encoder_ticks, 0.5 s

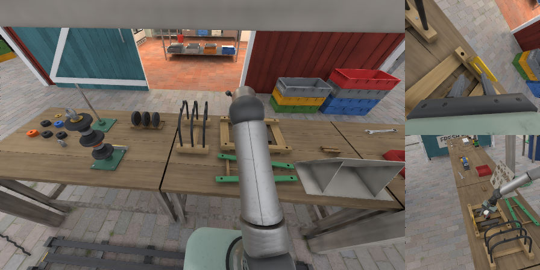R joints -14 50 -23 73 35 27 102, 806 1 992, 58 0 -81, 67 -57 48, 38. Torso joints 542. Base. Camera 13 156 1555, 70 6 -72, 8 -100 0
1894,2612,1782,2875,2444,2359,3204,38,542,0,0,2048

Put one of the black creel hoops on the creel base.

1858,2559,1797,2914,2351,2355,3052,38,542,0,0,2048
